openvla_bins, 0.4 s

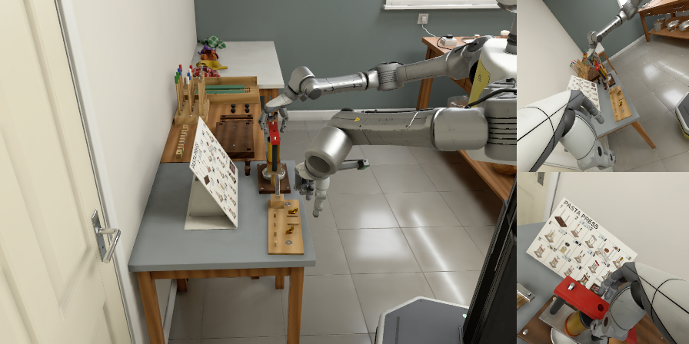R 63 -170 1791, 0 86 51, -100 1 -3, 47, tips 13 19 134, 26 82 136, 7 82 136, -11 44 71. L 136 77 1112, 1 86 52, 21 50 -84, 34, tips 13 -16 134, 16 -86 136, 7 -47 80, -11 -43 71. Base. Camera 1007, 0 -86 -51

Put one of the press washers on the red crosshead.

128 104 114 128 128 128 116 128 128 128 128 128 128 128 128 128 128 128 128 128 128 128 128 128 128 84 128 128 128 128 128 128 128 128 128 128 128 128 128 128 128
